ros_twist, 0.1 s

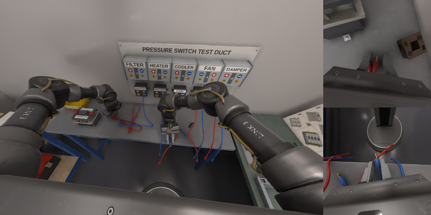R 427 -18 867, -44 -11 -89, -23 97 0, 21. L 597 441 866, 22 37 -90, 87 -50 0, 35. Base. Head 6 49. Camera 128 8 1532, 66 7 -75, 10 -100 0

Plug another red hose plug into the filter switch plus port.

right_twist: {linear: {x: 0.000, y: 0.000, z: 0.000}, angular: {x: 0.00, y: 0.00, z: 0.00}}
right_gripper: {position: 0.021}
left_twist: {linear: {x: -0.030, y: -0.054, z: -0.001}, angular: {x: 0.00, y: 0.00, z: 0.00}}
left_gripper: {position: 0.021}
cmd_vel: {linear: {x: 0.000, y: 0.000}, angular: {z: 0.00}}
head: {pan: 0.00, tilt: 0.00}
